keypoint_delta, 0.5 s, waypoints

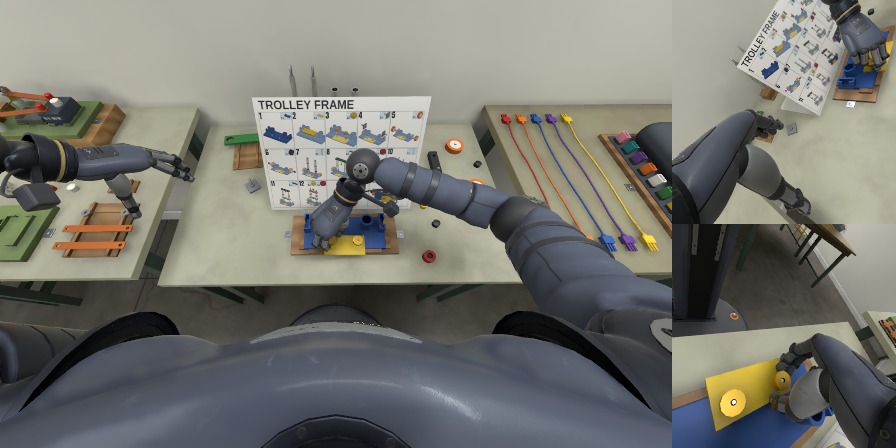R -9 569 243, 0 100 1, -73 1 -68, 30, tips 15 24 124, 23 69 125, 6 70 125, -9 40 63, -22 40 57. L -351 389 266, 0 100 0, -64 0 -77, 96, tips 15 12 123, 21 -106 124, 4 -106 125, -13 -107 122, -28 -104 102. Base. Head 0 63. Camera 612, 0 89 45, 100 0 0

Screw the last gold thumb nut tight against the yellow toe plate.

R500499500466500491532499508t501511499i500492499m500492498r499501502l500500502 L500500500 B500500500
